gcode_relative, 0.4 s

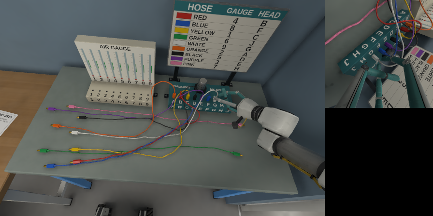R 712 -461 79, 70 42 -58, 49 30 82, 44, tips 0 53 154, 14 8 200, -13 8 200. Base. Camera 236 -191 692, 54 -1 -84, 7 -100 6

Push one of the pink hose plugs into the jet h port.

G91 G1 X-27.7 Y-14.8 Z38.5 A-7.1 B10.3 C10.4 S43.9
